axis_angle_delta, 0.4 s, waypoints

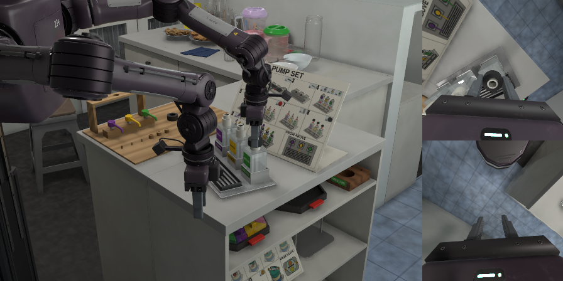R 491 -156 159, 0 0 -100, 4 100 0, 40. L 618 246 140, 1 1 -100, -11 -99 -1, 42. Base. Camera 600 -1107 783, -8 90 -43, 100 8 -1

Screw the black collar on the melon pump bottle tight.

right position: 0.0 0.0 0.0; rotation: -0.97 -0.24 -0.07 0.5
left position: -0.2 0.0 -0.1; rotation: 0.00 0.01 -1.00 53.9; gripper: 3.2
base: 0.0 0.0 0.0
